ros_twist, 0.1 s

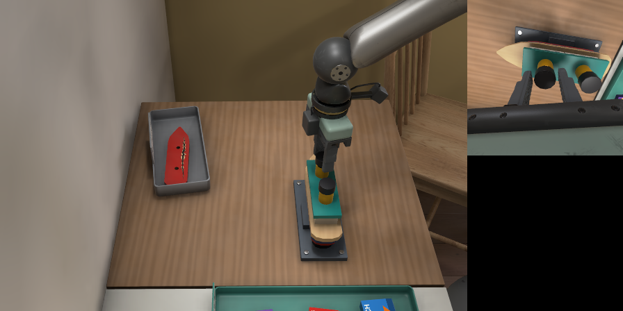R 590 18 152, 0 0 -100, -25 97 0, 38. Base. Camera 743 828 929, 2 -72 -69, -100 -1 -2

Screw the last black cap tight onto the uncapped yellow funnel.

twist: {linear: {x: 0.000, y: 0.000, z: 0.000}, angular: {x: 0.00, y: 0.00, z: 2.14}}
gripper: {position: 0.038}
cmd_vel: {linear: {x: 0.000, y: 0.000}, angular: {z: 0.00}}
